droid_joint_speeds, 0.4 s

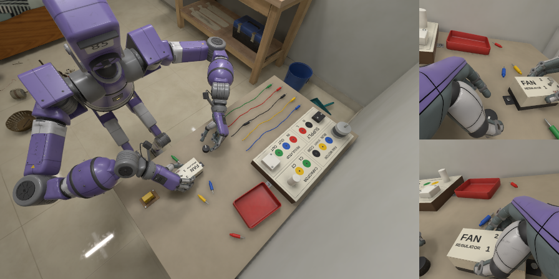R joints 105 44 -69 117 -129 53 -88, 558 13 44, 0 71 -71, 100 0 -1, 51, tips 15 14 125, 21 80 125, 4 81 125, -13 81 122. L joints 89 75 -53 122 83 -38 60, 519 155 48, -1 -73 -68, -100 1 1, 27, tips 15 -18 124, 15 -76 126, 6 -44 74, -10 -40 66. Torso joints 252. Base. Camera 784 -109 752, -34 35 -87, 66 75 4

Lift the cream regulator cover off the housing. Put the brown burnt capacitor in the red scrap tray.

[0.03, -0.01, 0.01, -0.01, 0.04, 0.02, -0.01, 0.62, 0.000, 0.000, 0.000, 0.000, 0.000, 0.000, 0.000, 0.000, 0.000, 0.000, 0.000, 0.000, 0.15, -0.12, 0.07, -0.02, 0.00, -0.21, 0.11, 0.72, 0.000, 0.000, 0.000, 0.000, 0.000, 0.000, 0.000, 0.000, 0.000, 0.000, 0.000, 0.000, 0.000, 0.000, 0.000, 0.000]
